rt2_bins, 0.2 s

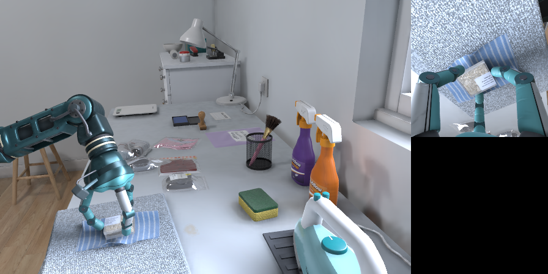R 205 -230 46, 1 0 -100, 20 98 0, 61, tips 0 -41 153, 30 17 152, -36 21 153. Camera -171 -767 453, 75 57 -34, 59 -81 -4

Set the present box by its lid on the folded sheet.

0 128 128 138 128 128 128 137 128 125 128 132 130 128 125 130 128
